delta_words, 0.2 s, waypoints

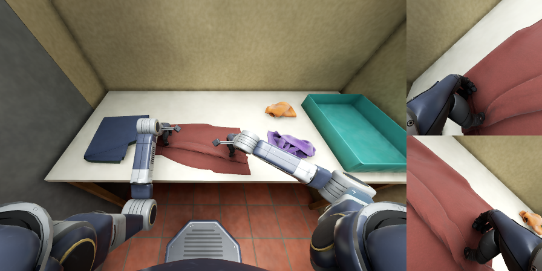R 137 603 382, 0 100 -5, 1 5 100, 48, tips 16 15 124, 20 78 124, 5 79 124, -13 78 122, -28 79 110. L -192 602 454, 0 100 -4, -1 -4 -100, 52, tips 16 -13 124, 22 -81 125, 4 -81 124, -12 -73 122, -29 -78 110. Base. Head 0 52. Camera 621, 0 79 62, 100 0 0

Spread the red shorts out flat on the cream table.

R left 1 down 3 near 3 tipaway 0 open 44t500477497i500524497m501522498r500508500l500509499 L left 1 down 4 near 3 tipaway 0 open 41t500523496i499480497m500480498r500484499l501490499
